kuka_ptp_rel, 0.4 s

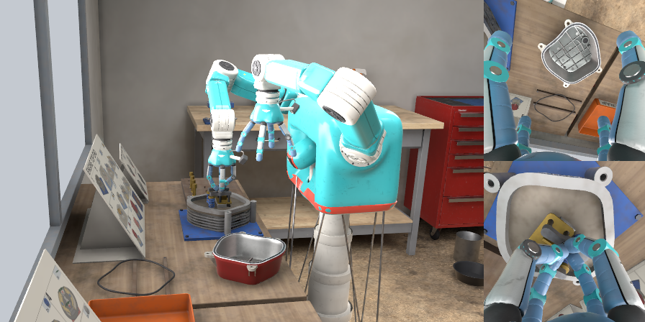R joints 109 31 -96 104 107 -67 94, 375 -20 955, 0 1 -100, 100 -9 0, 3, tips 0 -3 118, 9 0 122, 0 14 123, -10 0 122. L joints 115 81 -76 129 -53 93 -132, 298 240 1140, -1 1 -100, -90 43 1, 126, tips 0 73 123, 73 0 123, 0 -73 123, -73 0 123. Torso joints 429. Base. Camera 600 1528 1469, -18 -95 -26, -98 17 3

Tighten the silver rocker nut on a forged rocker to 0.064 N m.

R: PTP_REL {A1 0.64, A2 -0.05, A3 -0.70, A4 0.09, A5 0.40, A6 0.50, A7 7.48}
R: GRIP(0.0)
R: SET_thumb({thumb_x 0.0, thumb_y -1.3, thumb_z 2.5})
R: SET_index({index_x 0.9, index_y -1.0, index_z 1.9})
R: SET_middle({middle_x 1.0, middle_y 0.3, middle_z -0.2})
R: SET_ring({ring_x -1.2, ring_y 0.0, ring_z 1.4})
